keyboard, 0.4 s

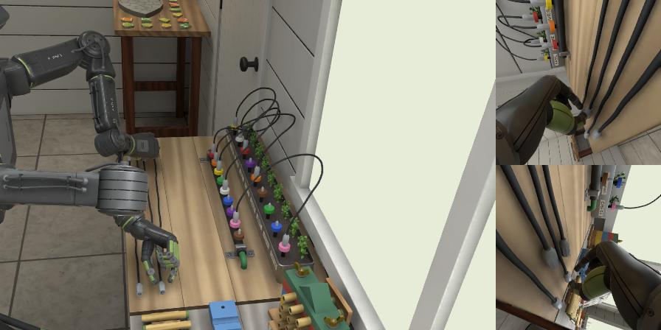R -116 908 946, 18 61 -77, 98 -1 22, 10, tips 15 29 124, 15 64 126, 6 44 74, -10 40 66, -22 39 60. L -241 910 1480, -19 61 77, -97 0 -24, 0, tips 16 -35 122, 16 -57 124, 6 -43 73, -10 -40 65, -22 -39 59. Base. Camera 936, 5 53 85, 100 -9 0

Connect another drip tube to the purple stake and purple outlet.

R> f12 s1 L> d3 f10 z8 thumb -1 8 3 index -2 -10 3 middle 0 0 2 ring 0 0 1 little 1 1 2
